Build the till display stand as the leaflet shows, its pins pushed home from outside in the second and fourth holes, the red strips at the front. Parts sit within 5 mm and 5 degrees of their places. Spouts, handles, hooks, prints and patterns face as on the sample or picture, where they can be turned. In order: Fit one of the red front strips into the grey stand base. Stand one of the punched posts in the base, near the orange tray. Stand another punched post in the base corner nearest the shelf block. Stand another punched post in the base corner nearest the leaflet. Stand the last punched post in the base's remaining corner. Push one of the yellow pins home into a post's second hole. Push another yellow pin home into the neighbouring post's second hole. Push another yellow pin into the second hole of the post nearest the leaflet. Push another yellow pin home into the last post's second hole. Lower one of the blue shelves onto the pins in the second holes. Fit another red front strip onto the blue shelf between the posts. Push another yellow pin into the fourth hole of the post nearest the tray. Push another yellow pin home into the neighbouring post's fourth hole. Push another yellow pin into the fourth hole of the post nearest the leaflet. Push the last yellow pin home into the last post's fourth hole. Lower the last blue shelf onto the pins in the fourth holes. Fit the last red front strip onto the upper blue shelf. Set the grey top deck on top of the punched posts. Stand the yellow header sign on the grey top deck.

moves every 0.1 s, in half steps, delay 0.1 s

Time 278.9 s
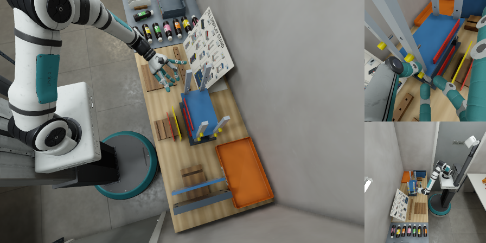C571 R495687365569556454437578501028t500478646i609465632m513518647r487518646l388464630e424567343

R475506450515504499500
R476506447515504499500
R476506447515504499500
R476506447516504500500
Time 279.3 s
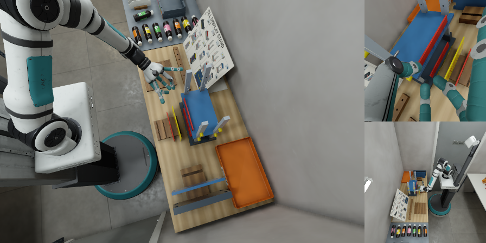C571 R490688356568560458438578510028t500478646i609465632m513518647r487518646l388464630e423563339

R476504447516504500500
R476504447516504500500
R479506448515506499500
R483506448517508498500
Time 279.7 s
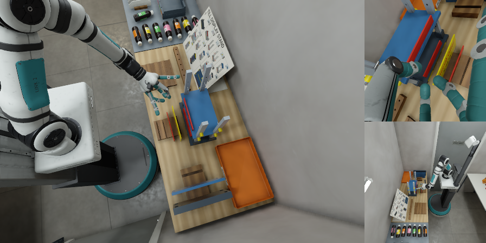C571 R485690345567565464438576521028t500478646i609465632m513518647r487518646l388464630e421557332

R492504447518508499500
R501504447516510500500
R514506449515512499500
R526508456517512498500
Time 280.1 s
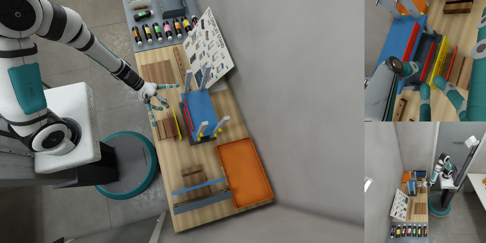C571 R484692334565568468441573535028t500478646i609465632m513518647r487518646l388464630e421554326

R538508461518514499500
R547510466515516499500
R555510468515516499500
R557512471515516499500
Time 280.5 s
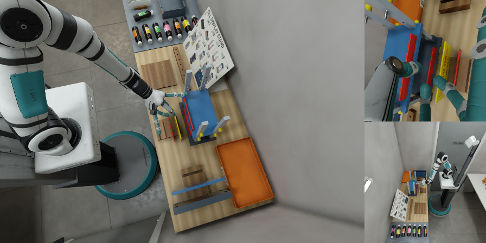C571 R493694326562572469446568550028t500478646i609465632m513518647r487518646l388464630e427554321

R553510472514516497500
R544508476512512498500
R525504487508506498500
R506500494
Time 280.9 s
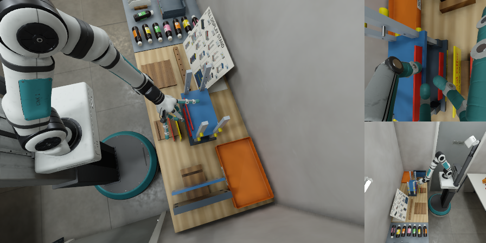C571 R505697321560574470453563562028t500478646i609465632m513518647r487518646l388464630e435556317

hold
hold
hold
B497503500
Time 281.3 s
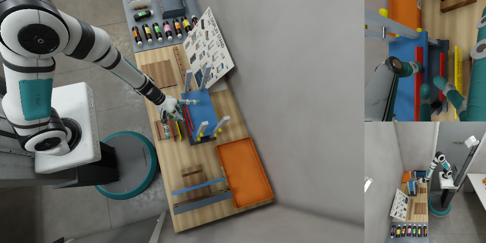C571 R505697322560574470453563562028t500478646i609465632m513518647r487518646l388464630e435556317

B493507500
B488513500
B483518500
B479523500
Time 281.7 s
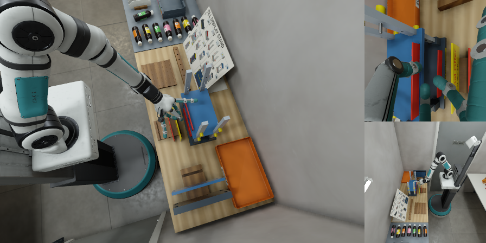C571 R500697324560574470453563562028t500478646i609465632m513518647r487518646l388464630e431556319

R497498499 B475528500
B471531501
B468534501
B466537500
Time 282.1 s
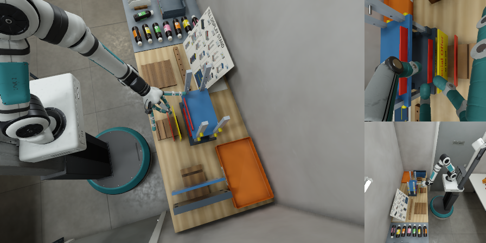C571 R486697333560574470453563562028t500478646i609465632m513518647r487518646l388464630e418556327

B464539500
B463540500
B462540500
B462540500
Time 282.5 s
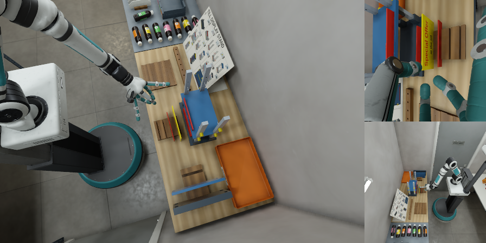C571 R466697346560574470453563562028t500478646i609465632m513518647r487518646l388464630e399556340

B463539501
B465538501
B467536500
B470533500
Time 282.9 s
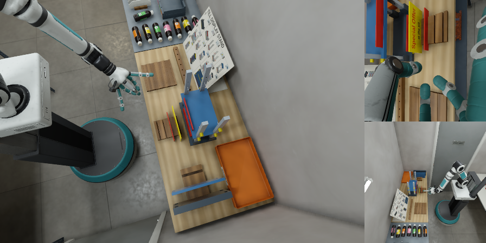C571 R446697358561574470453563562028t500478646i609465632m513518647r487518646l388464630e379556352

B474529500
B477525501
B481520500
B486515500
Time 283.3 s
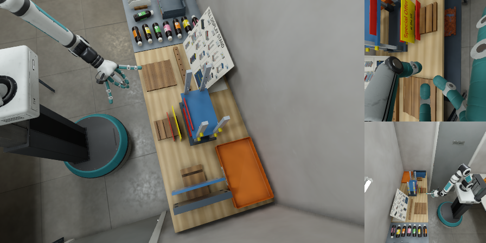C571 R432697367561574471453563562028t500478646i609465632m513518647r487518646l388464630e364556361

B491510500
B495505500
hold
hold
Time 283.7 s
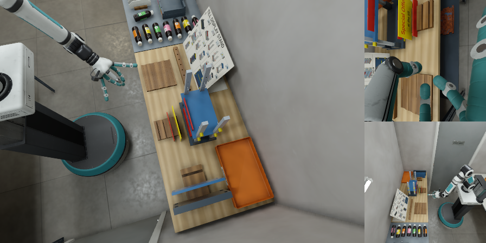C571 R428697369561574470453563562028t500478646i609465632m513518647r487518646l388464630e358556365

hold
hold
hold
hold
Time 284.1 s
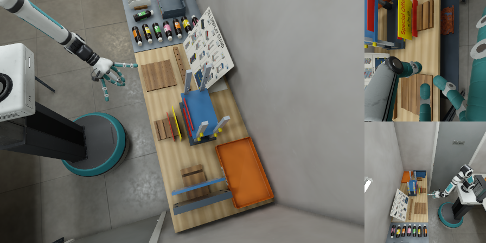C571 R428697369560574470453563562028t500478646i609465632m513518647r487518646l388464630e358556365

hold
R504478486502504499500
R512456476501510497500
R520432462503516496500
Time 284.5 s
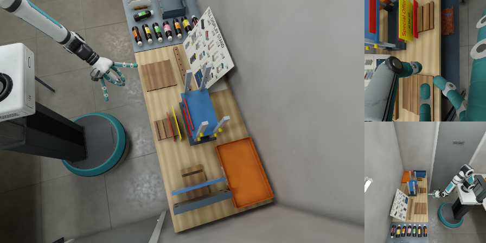C571 R429694368560574470455563563028t500478646i609465632m513518647r487518646l388464630e357555363

R526416455503522496500
R527408449503524496500
R527408449502522495500
R528406446502522495500
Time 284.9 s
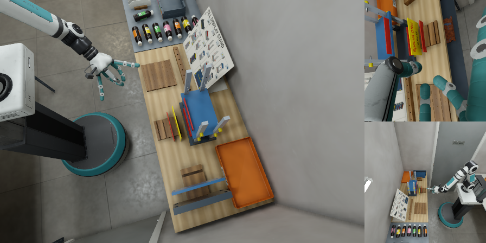C571 R434676358557573462467563571028t500478646i609465632m513518647r487518646l388464630e348548354

R528408446503520496500
R527408445504520495500
R527412440503520494500
R530414437503518494500
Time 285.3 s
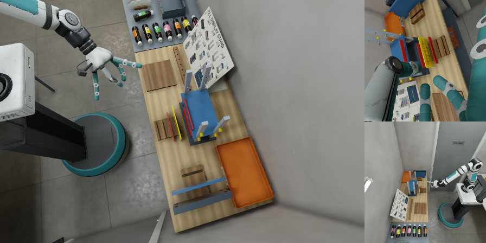C571 R441656347553572456480561576028t500478646i609465632m513518647r487518646l388464630e338544345

R532420433505514493500
R534430423505514493500
R534442416505512493500
R537460408507510492500
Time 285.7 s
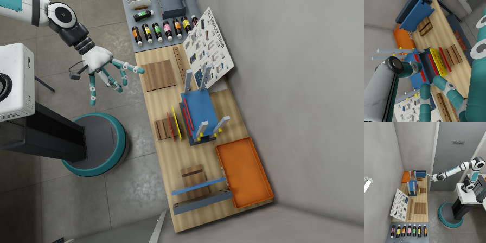C571 R448640331551572453492559580028t500478646i609465632m513518647r487518646l388464630e332542340

R539474402507508492500
R539486398507506492500
R536496397507506492500
R533504396508504489500
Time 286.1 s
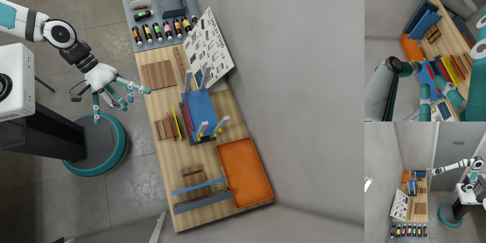C571 R457635310553572454499554584028t500478646i609465632m513518647r487518646l388464630e333542337

R534514398508502489500
R533524401509502491500
R531538404509500491500
R526554413510498490500
